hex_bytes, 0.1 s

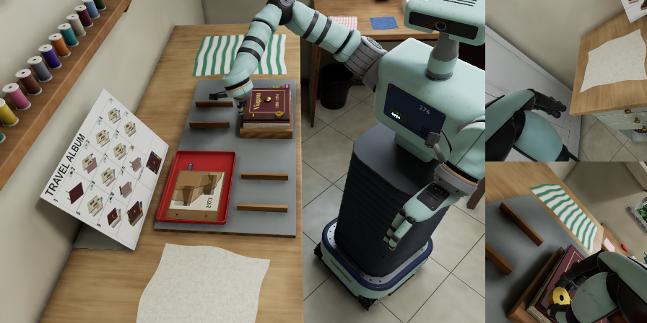R -62 752 898, -1 100 0, 14 0 99, 18, tips 13 23 104, 20 53 105, 6 54 105. L 262 594 336, 0 100 0, 83 0 56, 81, tips 13 10 103, 18 -89 104, 3 -90 105. Base. Camera 1798, -6 75 66, 100 8 0

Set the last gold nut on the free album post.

7C880F8058058025E6F6A800800800800800800800800800800800800800800800000800800800800800800800800800800800800
